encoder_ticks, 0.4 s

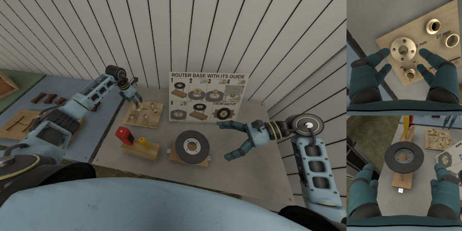R joints -7 37 7 126 -82 99 -155, 319 -158 222, -14 81 -57, 98 17 0, 112, tips 19 -66 131, 19 66 131, -19 66 131, -19 -66 131. L joints 42 45 -42 76 -120 84 -98, 550 337 86, 11 -8 -99, -41 -91 3, 55, tips 19 36 131, 19 -35 131, -19 -35 131, -19 36 131. Torso joints 816. Base. Head 10 57. Camera 122 12 652, 53 9 -84, 17 -98 0
1969,2468,2132,3485,1111,3169,287,112,19,-66,131,19,66,131,-19,66,131,-19,-66,131,2529,2561,1574,2908,681,3000,935,55,19,36,131,19,-35,131,-19,-35,131,-19,36,131,816,0,0,2048,2163,2697

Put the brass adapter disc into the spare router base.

1968,2468,2133,3485,1112,3169,287,112,19,-66,131,19,66,131,-19,66,131,-19,-66,131,2579,2503,1530,2826,635,3053,972,58,19,37,131,19,-37,131,-19,-37,131,-19,37,131,816,0,0,2048,2161,2697
